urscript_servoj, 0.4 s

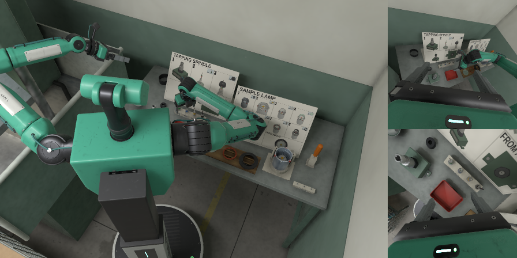R joints 37 47 -49 117 -127 93 33, 521 -234 994, 18 7 -98, 35 -94 0, 90. L joints 126 45 -117 113 135 -28 173, 561 43 1347, 23 -78 -58, -85 -45 27, 110. Torso joints 791. Base. Camera -562 -188 2283, 59 -5 -81, -9 -100 -1
servoj([0.6497, 0.8187, -0.8559, 2.0446, -2.2238, 1.6174, 0.5738]) # right
rq_move(47) # right
servoj([2.2074, 0.7771, -2.0391, 1.9809, 2.3513, -0.4945, 3.0185]) # left
rq_move(0) # left
set_torso([0.791])
set_base([0.000, 0.000, 0.0000])

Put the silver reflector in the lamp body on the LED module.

servoj([0.7742, 0.5850, -0.9364, 1.8584, -2.3181, 1.6337, 0.5622]) # right
servoj([2.2085, 0.7778, -2.0397, 1.9827, 2.3507, -0.4940, 3.0192]) # left
set_base([0.000, 0.000, -0.0006])
